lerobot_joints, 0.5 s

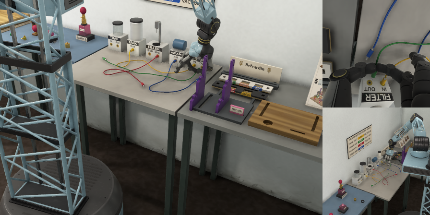R joints 80 79 34 86 -45 32 -121, 491 -544 40, 16 16 -97, -4 99 16, 0, tips 0 -12 158, 30 94 177, 0 8 161, -30 94 176. Torso joints 729. Camera -1152 -865 830, 82 25 -52, 31 -95 3
{"j1.pos": 80.3, "j2.pos": 78.5, "j3.pos": 34.4, "j4.pos": 86.1, "j5.pos": -44.5, "j6.pos": 32.3, "j7.pos": -121.4, "grip.pos": 0, "thumb_x.pos": 0.0, "thumb_y.pos": -11.7, "thumb_z.pos": 158.3, "index_x.pos": 30.3, "index_y.pos": 94.4, "index_z.pos": 176.8, "middle_x.pos": 0.0, "middle_y.pos": 7.7, "middle_z.pos": 161.4, "ring_x.pos": -30.3, "ring_y.pos": 94.0, "ring_z.pos": 176.3, "t1.pos": 728.5}

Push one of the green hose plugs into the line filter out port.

{"j1.pos": 78.7, "j2.pos": 79.9, "j3.pos": 33.8, "j4.pos": 83.8, "j5.pos": -44.5, "j6.pos": 32.2, "j7.pos": -121.0, "grip.pos": 0, "thumb_x.pos": 0.0, "thumb_y.pos": -2.7, "thumb_z.pos": 153.3, "index_x.pos": 30.3, "index_y.pos": 91.4, "index_z.pos": 177.8, "middle_x.pos": 0.0, "middle_y.pos": -7.3, "middle_z.pos": 152.5, "ring_x.pos": -30.3, "ring_y.pos": 90.0, "ring_z.pos": 178.3, "t1.pos": 728.6}
